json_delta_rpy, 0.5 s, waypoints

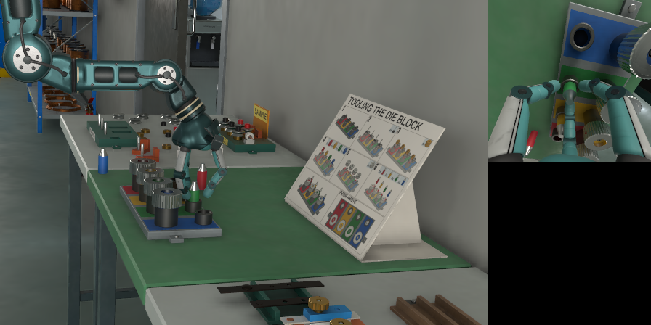R 438 -45 861, 0 0 -100, -95 32 0, 36, tips 0 -26 153, 22 13 152, -23 13 153. Base. Camera 25 -1561 1296, 31 92 -23, 95 -31 6

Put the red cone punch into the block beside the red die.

{"arm": {"position": {"x": 12.5, "y": 24.3, "z": 46.4}, "rotation": {"roll": 0.0, "pitch": 0.3, "yaw": -1.0}, "grip": 0.25, "thumb": {"thumb_x": 0.0, "thumb_y": 0.8, "thumb_z": 0.0}, "index": {"index_x": 0.3, "index_y": 0.0, "index_z": 0.0}, "middle": {"middle_x": 0.8, "middle_y": -0.2, "middle_z": 0.0}}, "base": {"forward": -0.1, "left": 0.0, "turn_left": 0.0}}
